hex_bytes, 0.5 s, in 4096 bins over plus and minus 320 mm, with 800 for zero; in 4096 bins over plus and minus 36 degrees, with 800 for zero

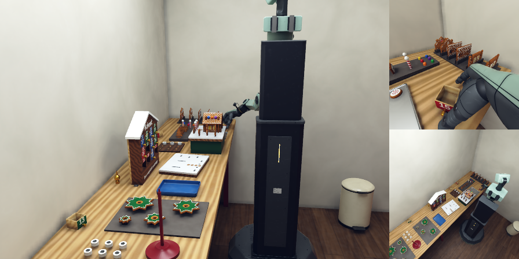R 220 724 2640, -53 82 -22, -37 1 93, 75, tips 20 -7 149, 20 121 150, 8 53 86, -14 49 76. Base. Camera 1611, -1 28 96, 100 2 0

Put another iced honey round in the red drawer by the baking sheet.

8128007E78008008004E57FE7F27FD8008008008007FF8088007FA80B800800800
